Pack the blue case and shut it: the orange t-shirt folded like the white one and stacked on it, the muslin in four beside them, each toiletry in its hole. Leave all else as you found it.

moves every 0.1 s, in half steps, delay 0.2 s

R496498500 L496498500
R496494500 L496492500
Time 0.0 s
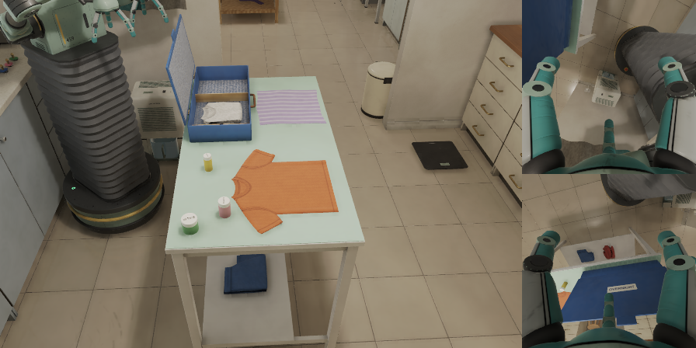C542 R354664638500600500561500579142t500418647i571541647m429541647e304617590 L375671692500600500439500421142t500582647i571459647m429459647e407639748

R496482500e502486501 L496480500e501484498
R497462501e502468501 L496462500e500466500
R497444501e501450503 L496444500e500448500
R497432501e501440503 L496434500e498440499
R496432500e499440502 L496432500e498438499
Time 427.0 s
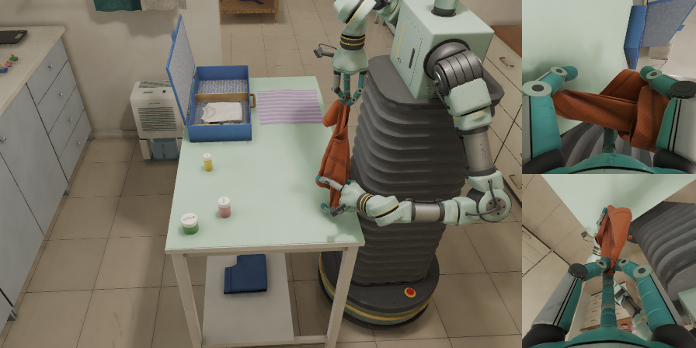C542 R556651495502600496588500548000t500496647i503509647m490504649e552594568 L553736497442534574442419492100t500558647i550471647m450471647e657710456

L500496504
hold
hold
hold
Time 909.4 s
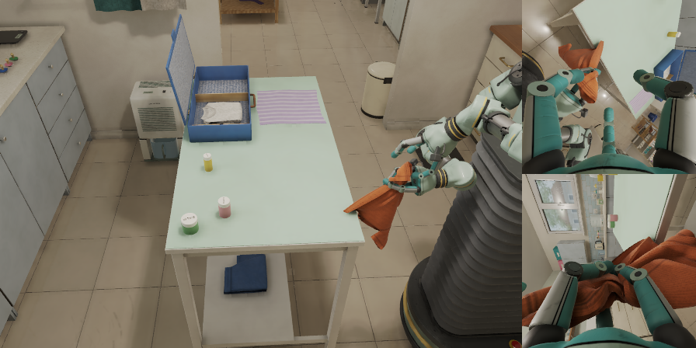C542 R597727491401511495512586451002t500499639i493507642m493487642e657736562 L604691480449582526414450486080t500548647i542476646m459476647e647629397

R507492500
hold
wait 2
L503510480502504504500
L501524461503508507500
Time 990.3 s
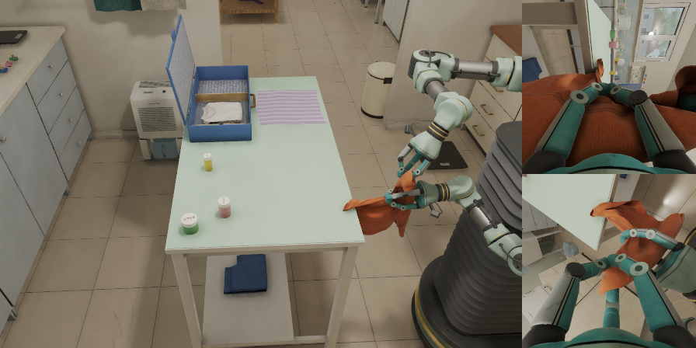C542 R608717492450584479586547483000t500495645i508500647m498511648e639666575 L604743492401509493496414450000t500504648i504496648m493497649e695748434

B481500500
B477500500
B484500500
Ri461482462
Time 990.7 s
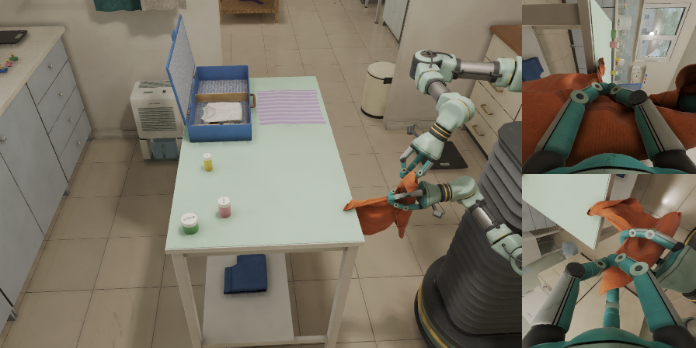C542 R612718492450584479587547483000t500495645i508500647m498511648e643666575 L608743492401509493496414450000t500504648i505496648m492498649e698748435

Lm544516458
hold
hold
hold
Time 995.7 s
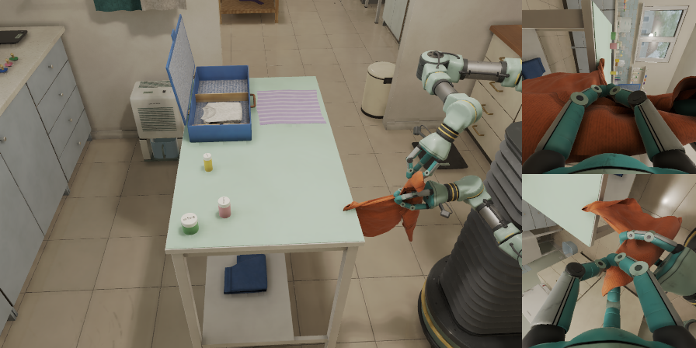C542 R616719493450584478586547483000t500496645i508499647m501512647e647667575 L611743492401509491496414449000t500502647i501493648m487503650e703748435

hold
hold
Rm529470463
hold
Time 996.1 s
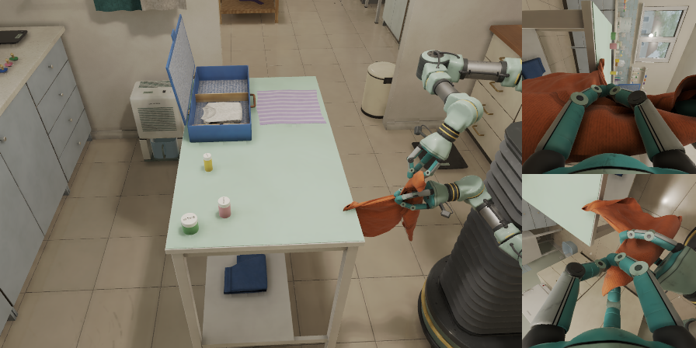C542 R616718492450584479586547483001t500496645i509499647m502512646e646666575 L612743492401509491496414449000t500502647i501493648m487503650e703748435

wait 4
B497500500
B489500500
B481500500
Rm527470464 L544498509 B482500500
Li468528461m547514457
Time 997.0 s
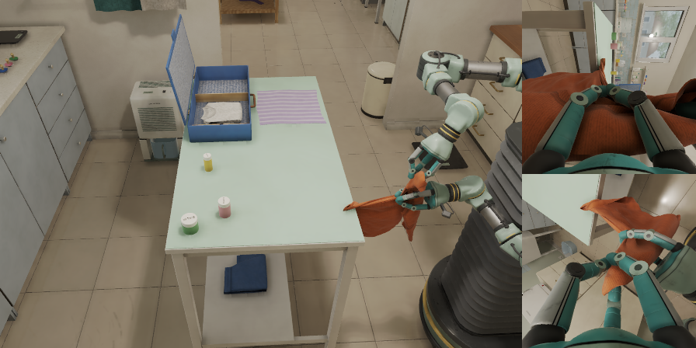C542 R618719492450584478587547483001t500496645i509498647m504512646e648666575 L613744492401510491496414449000t500501647i501492647m487504649e705748435

Rm524471466 Lt500478481i482527473m542506464
Rm523472468 Lt500481483
hold
Rt500521483i462493467m517473473 Lt500482484m540503466
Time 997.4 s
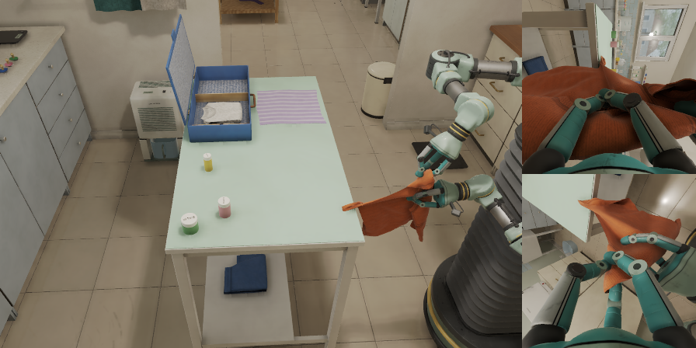C542 R623718493449583478586548482003t500500643i509492646m511511642e653667575 L620743493401510492495414450013t500490642i485492639m491515644e710748435

Rt500520484i465495470m515473474
Rt500521483i464494469m516472474
Rt500522483i460492466m518471473
Ri460492465
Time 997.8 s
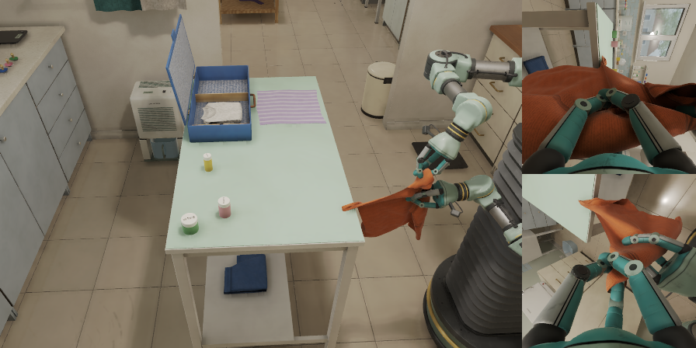C542 R622718492449583478586548482007t500503642i506488644m515510639e653667575 L620744493401510492495414450014t500490641i485492639m491515644e710749435

Rt500523482
Ri460492463 Lt500482483
Rt500523481m518470471
hold
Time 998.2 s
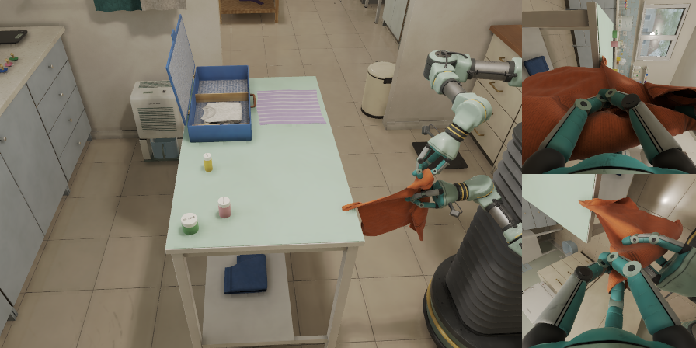C542 R622718492449583478586548482008t500504644i506488645m515510640e653667575 L620744493401510492495414450014t500490642i485492639m492515644e710749435

R509488501500500500500 L506494499500500500500
Rt500523480i460492464 Lt500483484
hold
hold
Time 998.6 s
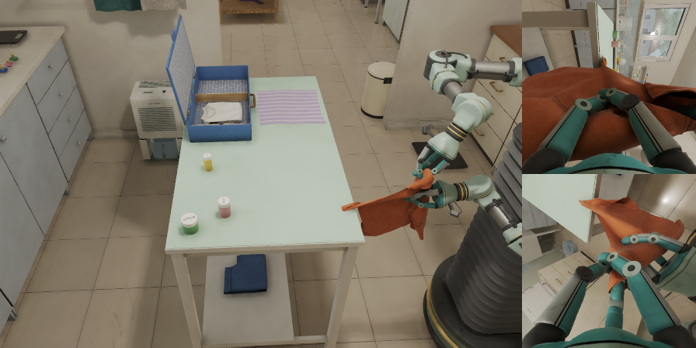C542 R622718492449583478586548482009t500505644i505488644m516510640e653667575 L619744493401511492495414450014t500490641i484492639m491515644e710749435

R513490501m517471472
hold
hold
Rt500522481 L519498500501500503500
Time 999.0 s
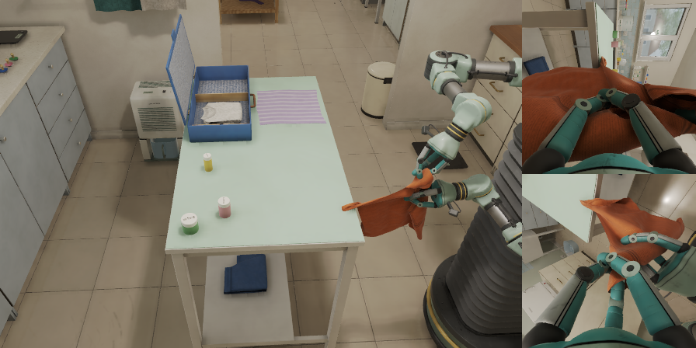C542 R622718492449583478586548482010t500505643i505487644m517509639e653667575 L618743493401511492494414450014t500490641i484493639m492516644e709748436

hold
hold
hold
hold
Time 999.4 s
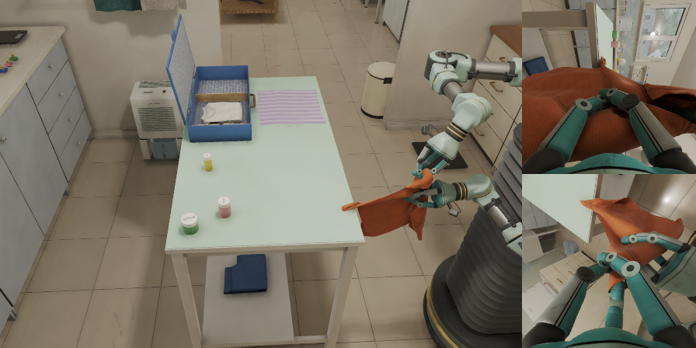C542 R621718492449583478586548482010t500505644i505487644m517509639e653667575 L618743493401510492495413450014t500490641i484493639m492516644e709748436

hold
R515492507500500504500 L517498496502504501500
R515494514496498510500 L514500492502506501500
R517500522495498516500i462494466 L513500487502510501500
R516502527493498519500 L511500483502512501500
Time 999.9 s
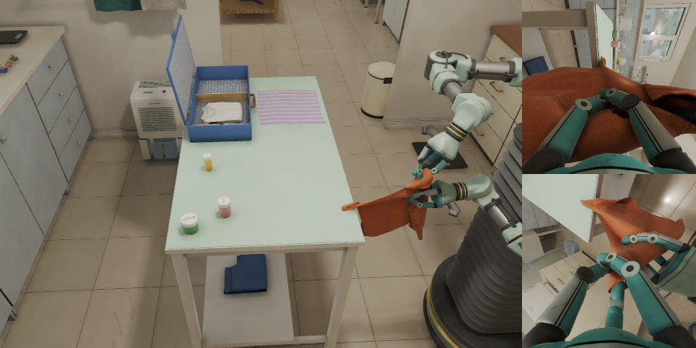C542 R621718492447582477585549482011t500506644i504486644m517509639e653667575 L618743492401511493494414450014t500490641i484493639m492516643e709748435

R517508529491498522500 L510500480499514502500
R516514531490498524500 L508502476500514500500t500482484i485525475
R517520534489496529500 L507504474500516500500
R516524536488496530500 L505504473502516501500
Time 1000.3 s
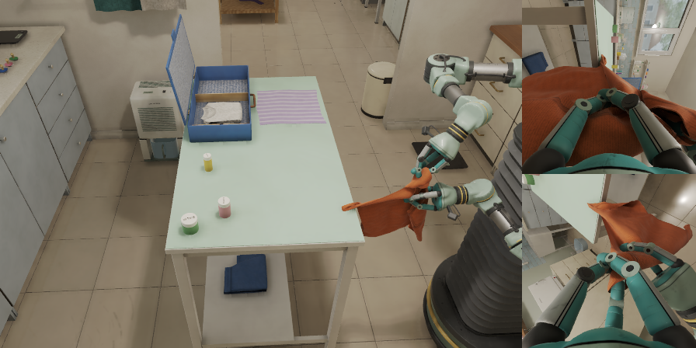C542 R622719496439574472579558480011t500506643i504486644m517509639e655673581 L617743491401511500491414450015t500490641i484493639m492516643e708747430

R517530537489498533500 L508504472502516501500
R517536537487502536500 L509502470502514501500
R516542536486504538500 L507502469502512501500
R517548534486504538500 L507502466502510501500
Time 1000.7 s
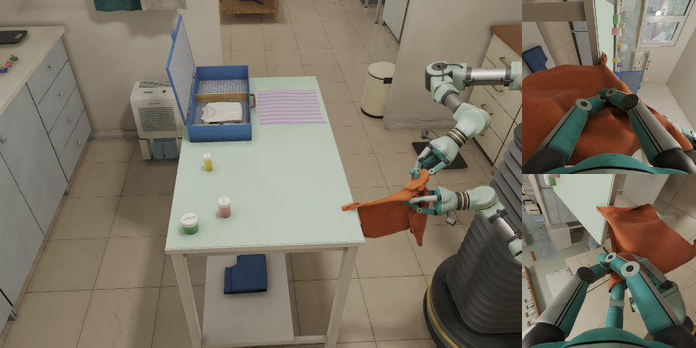C542 R622724500428560465569569476012t500507643i503486643m517510640e660684589 L617744489401511509486414451015t500490641i484493639m492516643e707745421

R517554534486504538500 L507502466502510501500
R517558534488504538500 L507500466502510501500
R517560534490506534500 L507498466501508503500
R515560533493506531500 L505496465501506503500
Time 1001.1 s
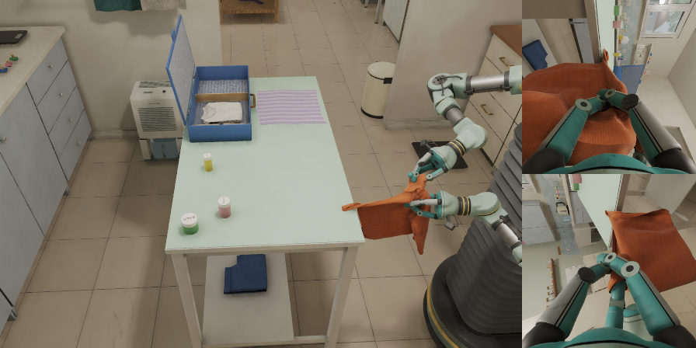C542 R623731502417540461553579467012t500507643i503486643m518510640e668700594 L617745487402511516482414453015t500489641i484491639m491514644e706742415

R516558531493506526500m516470471 L505494465501506503500t500484485
R514554530496504521500 L504492467
R513544529500504514500
Li486528474m542507464
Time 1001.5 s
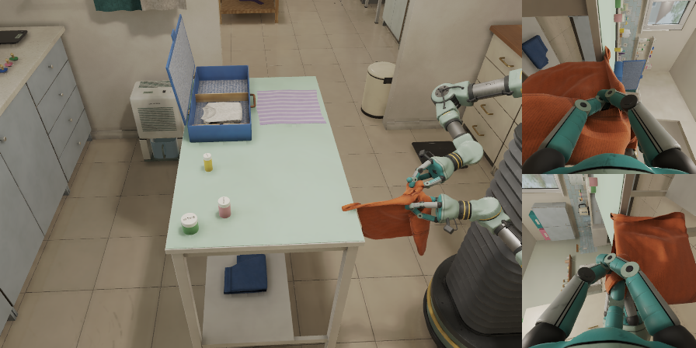C542 R623738504411521460538583459012t500508643i502486643m517510640e676711596 L618746486403512522479413455015t500488640i483490639m490511645e705740410

L502486471
L502484471505498503500
hold
hold
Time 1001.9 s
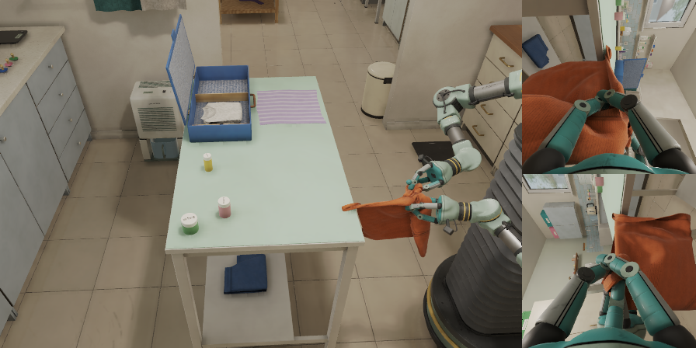C542 R623740504410514459533584457012t500508643i502486643m517510640e679715596 L618747486403512523479413455015t500487640i483489639m490510646e705739409

hold
Lm542509463
hold
hold
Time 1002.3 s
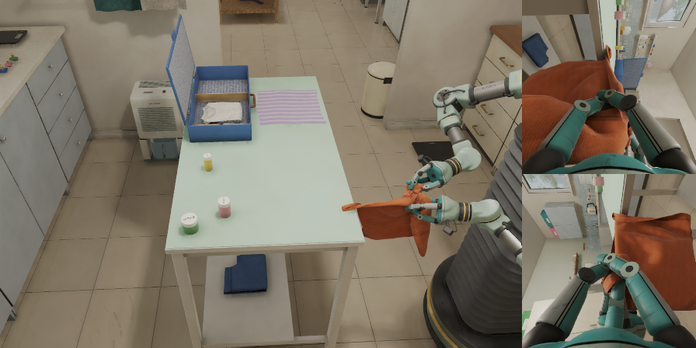C542 R623740504410514459533584457012t500508643i502486643m517510640e679715596 L618747486404512524478414455015t500487640i483489639m490510646e705739408

R510508522510506495500 L502486478
R509500515511506493500 L502488482
R507490507512504491500 L502490489
R507484500512504489500 L503494495
R507480497512504489500 L506496499
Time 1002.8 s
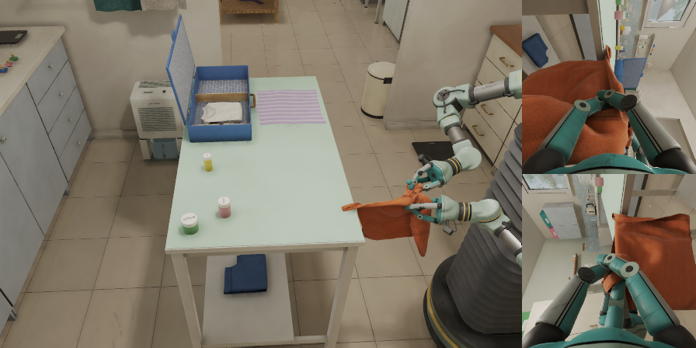C542 R623739504410515459534584458012t500508643i502486643m517510640e679714596 L617747486404512524478413455015t500487640i483489639m490510646e705739409

R508482495 L506498499
R506490499507502493500m515471472 L507496497m541506465
R508496503m515471473
hold
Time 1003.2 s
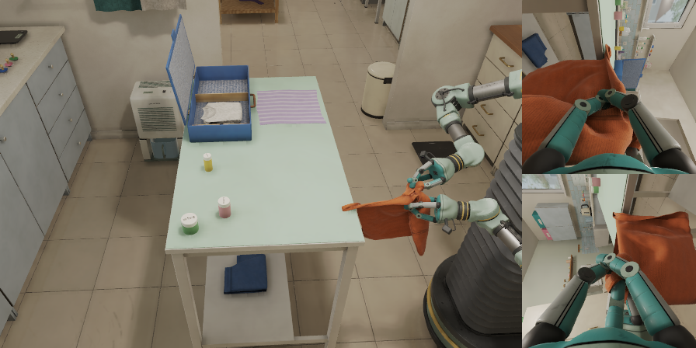C542 R623736502410521461537584460013t500508642i503486643m518510639e676713594 L617747487403511523479414454014t500488641i484491639m491513644e705740410

L509494494
hold
hold
Lm540505466
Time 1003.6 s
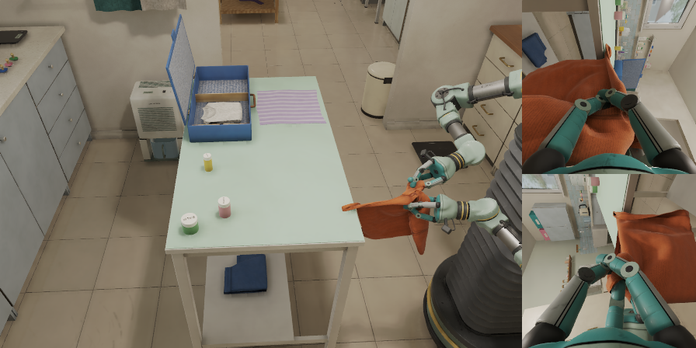C542 R623735502411523461538584461014t500508642i502486643m519510638e675712594 L617747487403511523479414454014t500489641i484491639m492513644e705740411

Ri464495468
hold
Rt500519483
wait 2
R516506508m514471474 L516494493
R524506508 L520494494
Re503502502 L523494493
hold
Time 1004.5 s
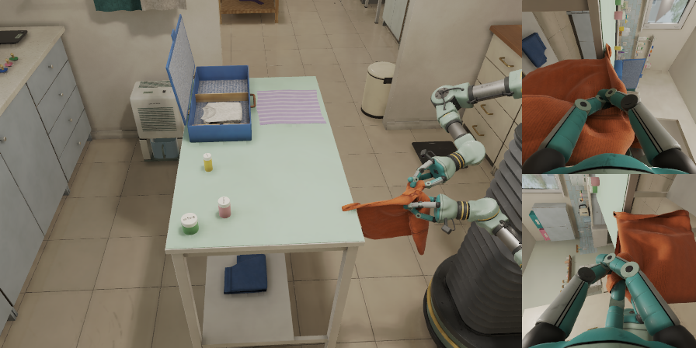C542 R623735502411523461538584461014t500508642i502486643m519510638e675712594 L617747487403511523479414454014t500489641i484491639m492513644e705740411

hold
R512502507
hold
hold
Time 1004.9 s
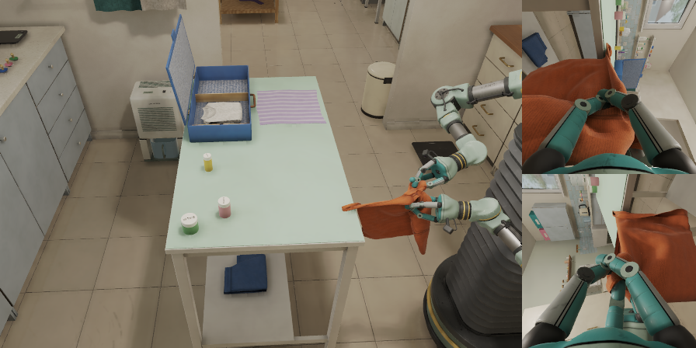C542 R624735502411523461538584461014t500508642i502485643m519510638e676712594 L618747488403511522479414454014t500489641i484491639m492513644e706741411

hold
L511492493
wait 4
R518506509 L520492494
R525506509 L526494493
R525506509 L528494494
R521504508
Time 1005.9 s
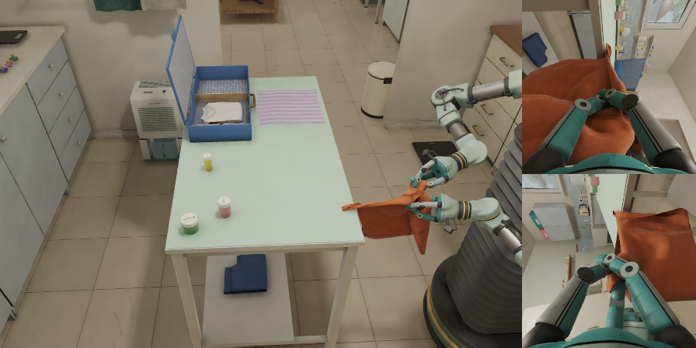C542 R625735502411523461538584461014t500508642i502485642m519510638e676712594 L618747488403511522479414454014t500489641i484491639m492513644e706741411

hold
hold
hold
hold
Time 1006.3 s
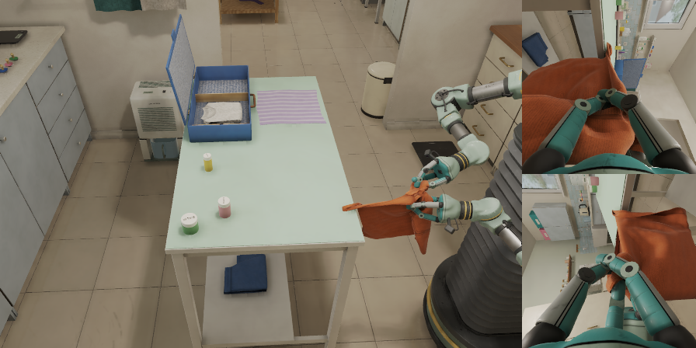C542 R626735502411523461538584461014t500508642i502485643m519510638e677713594 L619748488403511522479414454014t500489641i484491639m492513644e707741411

R521504508 L523490493
R530504509 L530492493
R530504509
hold
hold
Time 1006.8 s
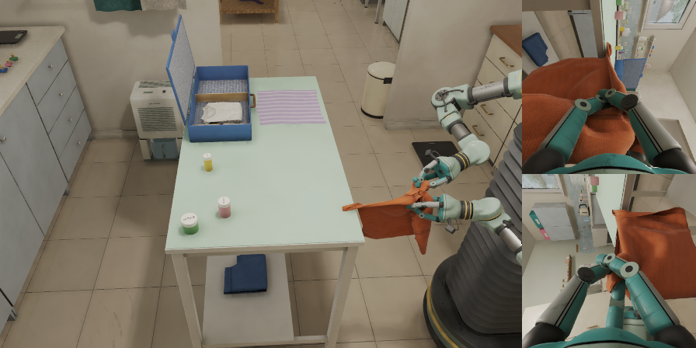C542 R627735502411523461538584461014t500508642i502485642m519510638e677714594 L620748488403511522479414454014t500489641i484491639m492513644e708741411

hold
hold
hold
hold
hold
